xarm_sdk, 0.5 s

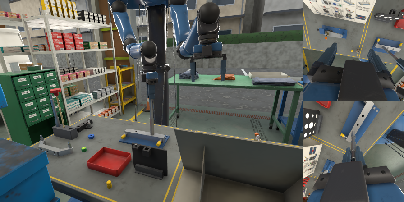R 495 191 999, 0 0 -100, -74 -67 0, 16. L 565 461 1110, 12 6 -99, 0 -100 -6, 94. Base. Camera 1210 512 1231, -87 -39 -31, -39 92 -4
right.set_servo_cartesian([495.0, 191.3, 998.8, -179.9, -0.2, -48.0])
right.set_gripper_position(143)
left.set_servo_cartesian([565.5, 461.4, 1109.9, -176.5, -6.6, -0.3])
left.set_gripper_position(850)
base.move(0.0, 0.0, 0.0)

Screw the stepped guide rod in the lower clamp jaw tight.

right.set_servo_cartesian([495.5, 189.6, 998.2, -180.0, -0.1, -101.5])
right.set_gripper_position(76)
left.set_servo_cartesian([565.6, 460.5, 1110.2, -176.4, -6.6, -0.3])
base.move(0.1, -0.1, 0.0)
